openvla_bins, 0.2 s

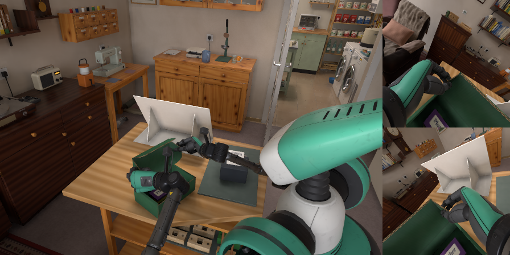R -61 91 1093, -91 31 29, 11 -49 86, 0, tips 16 40 124, 23 56 126, 6 54 126, -10 43 56, -22 42 51. L -197 161 948, -29 -6 96, 95 -12 28, 0, tips 17 -41 124, 23 -57 126, 7 -55 125, -10 -43 56, -22 -42 50. Base. Camera 791, 3 -87 -49

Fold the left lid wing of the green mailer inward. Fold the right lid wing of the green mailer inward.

125 130 126 128 128 128 0 128 128 128 128 128 128 128 130 129 128 128 128 128 128 128 130 126 131 128 128 128 0 127 127 127 128 126 128 128 128 128 128 128 128 128 128 128 128 128 128
